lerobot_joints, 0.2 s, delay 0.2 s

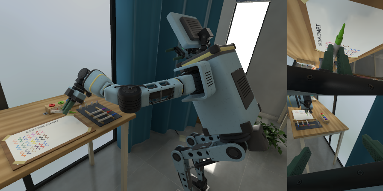R joints 87 34 -14 139 -102 75 -4, 435 -93 300, 46 86 -24, 86 -36 36, 110. L joints 99 74 -58 78 -139 96 -91, 501 721 70, 0 66 -75, -100 -1 -1, 9. Torso joints 288. Base. Camera -231 972 472, 60 -70 -40, -74 -67 6
{"right_j1.pos": 86.7, "right_j2.pos": 34.4, "right_j3.pos": -13.6, "right_j4.pos": 139.1, "right_j5.pos": -101.9, "right_j6.pos": 75.1, "right_j7.pos": -4.5, "right_grip.pos": 100, "left_j1.pos": 98.6, "left_j2.pos": 74.1, "left_j3.pos": -57.8, "left_j4.pos": 78.5, "left_j5.pos": -139.5, "left_j6.pos": 95.6, "left_j7.pos": -91.4, "left_grip.pos": 8, "t1.pos": 288.2, "forward.pos": 0.0, "left.pos": 0.0, "turn_left.pos": 0.0}

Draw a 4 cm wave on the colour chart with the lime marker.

{"right_j1.pos": 86.7, "right_j2.pos": 34.4, "right_j3.pos": -13.6, "right_j4.pos": 139.1, "right_j5.pos": -101.9, "right_j6.pos": 75.1, "right_j7.pos": -4.5, "right_grip.pos": 100, "left_j1.pos": 96.7, "left_j2.pos": 74.5, "left_j3.pos": -60.6, "left_j4.pos": 64.7, "left_j5.pos": -153.4, "left_j6.pos": 79.2, "left_j7.pos": -95.6, "left_grip.pos": 0, "t1.pos": 288.2, "forward.pos": 0.0, "left.pos": 0.0, "turn_left.pos": 0.0}
